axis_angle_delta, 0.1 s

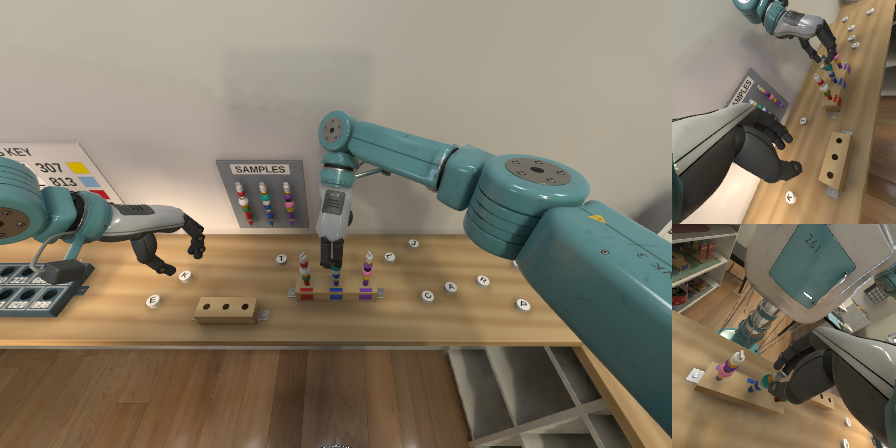R 456 -1 143, 0 0 -100, -97 26 0, 18, tips 15 30 124, 24 63 125, 7 64 125. L 410 264 188, 0 0 -100, -82 58 0, 30, tips 15 -24 125, 24 -69 125, 6 -69 125. Base. Head 0 45. Camera 136 0 547, 71 0 -71, 0 -100 0

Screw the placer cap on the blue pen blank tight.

right position: 0.0 0.1 0.0; rotation: -0.19 -0.18 -0.97 0.6; gripper: 1.7; thumb: 0.0 0.0 0.0; index: 0.0 -0.1 0.0; middle: 0.0 -0.1 0.0
left position: 0.0 0.1 0.0; gripper: 3.0; thumb: 0.0 0.0 0.0; index: 0.0 0.1 0.0; middle: 0.0 0.0 0.0
base: 0.0 0.0 0.0
